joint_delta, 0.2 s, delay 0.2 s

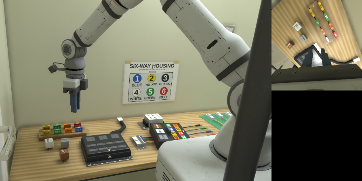R joints -42 41 92 0 48 -21, 497 388 144, -1 -1 -100, 89 -46 -1, 24. Torso joints 548. Base. Camera -357 488 488, 89 -35 -30, -35 -93 7

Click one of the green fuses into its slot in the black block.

R483640323496531264500 B500500500
